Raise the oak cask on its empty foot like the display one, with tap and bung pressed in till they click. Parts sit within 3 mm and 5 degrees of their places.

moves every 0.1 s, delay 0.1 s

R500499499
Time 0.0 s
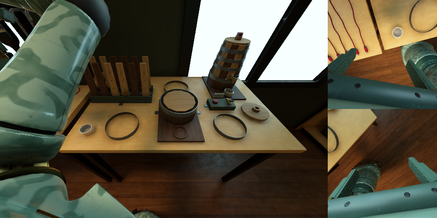C545 R631543270500600499588500452110e620511202 L385542319500600501588500452110e456503319 E529545

L499499499
L497497498500498501500
L494495497499496503500
L491492496498493505500
R499500500 L488488494498490508500e496511506
L485484493498488510500e494515508
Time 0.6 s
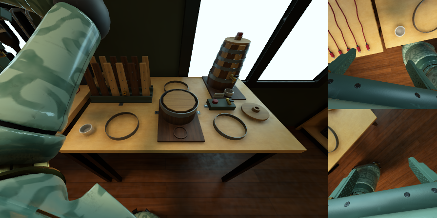C545 R631543270500600499588500452110e620511202 L382539318495600499591504459110e455506320 E529545

L484480492498486513500e494519509
L484475491497483516500e491522510
L485470492497482518500e490524510
L487465493497481521500e490525509
L491461494497479524500e489529509
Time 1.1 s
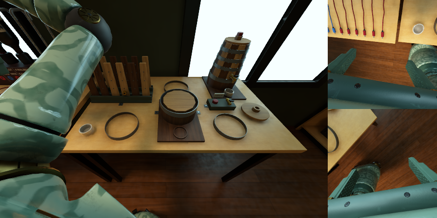C545 R631543270500600499588500452110e620511202 L374524313466593487594533489110e450517325 E529545

L496458498498479528500e486533509
L503455502498479531500e484535508
L511454508499480534500e483536506
L520456514499482537500e482538503
L529460521499484541500e480540501
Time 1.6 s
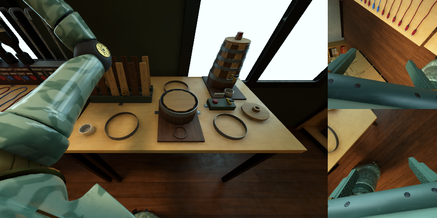C545 R631543270500600499588500452110e620511202 L377503315432566467565574516110e442535328 E529545

L537467528498487543500e477542498
L544475528494489545500e471542496
L549481515485487544500e458541490
L552487495474480539500e444536484
L559495481469471534500e434527477
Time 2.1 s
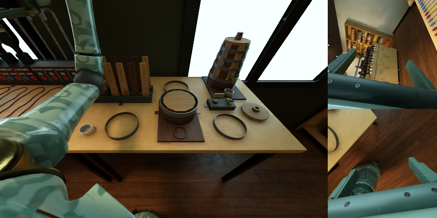C545 R631543270499600499588500452110e620511202 L399489326417496444489599508110e423556324 E529545

L570504474476466534500e433512473
L581513468496467542500e443493476
L585522461517475554500e457478483
L580534460530485564500e470471489
L572548467532489568500e480471493
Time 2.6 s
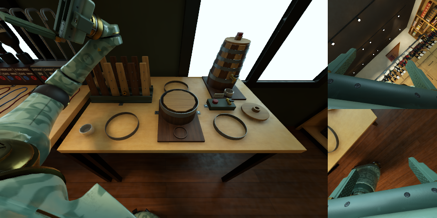C545 R631543270500600499588500452110e620511202 L438496311482450415428566477110e398552314 E529545

L565562476532490568500e489474497
L558569486531490562500e500479503
L553570495530491555500e512481510
L548568502531490550500e520481514
L540564509532488545500e522479514
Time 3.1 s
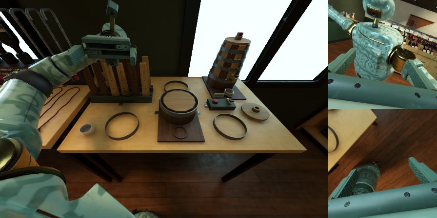C545 R631543270500600499588500452110e620511202 L469529303524510403407475475110e400542317 E529545

L531558517533486541500e521477512
L523551525532485537500e519475509
L516543531531484532500e518474507
L510535534531484527500e514475504
L505527536530485522500e513478503
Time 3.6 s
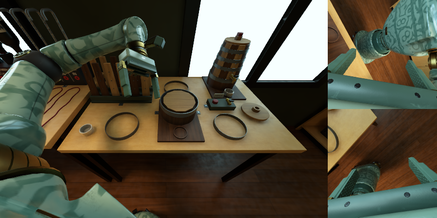C545 R631543270500600499588500452110e620511202 L482557315516572432449447432110e410530322 E529545

L502518536527486518500e510479501
L500512535525487515500e509480500
L499506531522489512500e509483500
L498502526518491509500e505487499
L498500521515493507500e505488499
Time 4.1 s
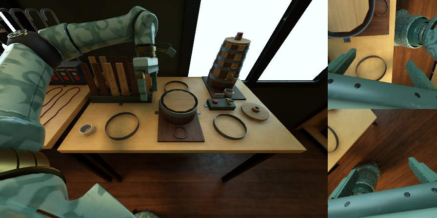C545 R631543270500600499588500452110e620512202 L482565333502596471480472406110e414521322 E529545

L498499514510495504500
L499499507506497502500
L499499502
hold
L500499500
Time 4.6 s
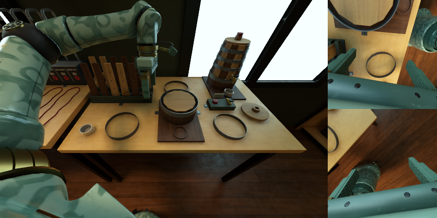C545 R631543270500600499588500452110e620512202 L481565338498599484488484402110e415519321 E529545

hold
R500498499
R500494499e499497500 L500495499e500497499
R499487498e498491499 L499487498e500492498
R498480498501500500500e496483499 L499479498e501486496
R498474498e494478500 L499475498501500500500e501481495
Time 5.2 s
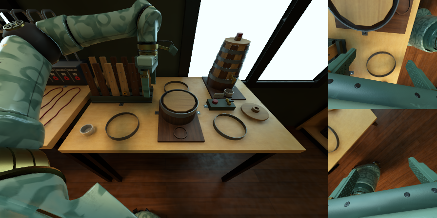C545 R631542271499600500588500452110e619510203 L482564339498599484488484402110e416519322 E529545

R499475499e494478501 L499476499e502481495
R500476499e494477501 L500476500e502480495
R500477499500500499500e494476501 L500476499e502478494
R500478499e494478501 L499478499e502478494
R500479500e494478501 L499479500e502479495
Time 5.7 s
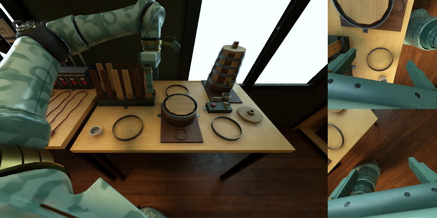C545 R634541276500600500588500452110e619510209 L485563344498599485488484402110e420519324 E529545

R500479500e494479501 L500480500e502480495
R500482500e495481501 L500482499e502482495
R500481499e495481501 L500481499e502482495
R500481500e495480502 L500480500e502481495
R500479500500500500500e494478502 L500480500e503479495
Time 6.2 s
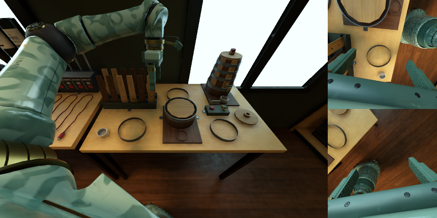C545 R637541280500600500588500452110e618509214 L487563348498599485488484402110e424519326 E529545

R500480500e494478503 L500481500e503479495
R500482500e495480503 L500482500e503482496
R500487500e497484501 L500487501499500500500e502484497
R500493501500500500500e498489502 L500492500e502489498
L500498500
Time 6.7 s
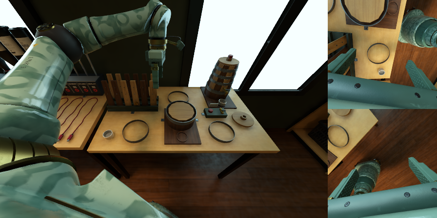C545 R639543285500600500588500452110e618511219 L489565353498599484488483402110e427521328 E529545

hold
R500499500500500500500
R500498499
hold
hold
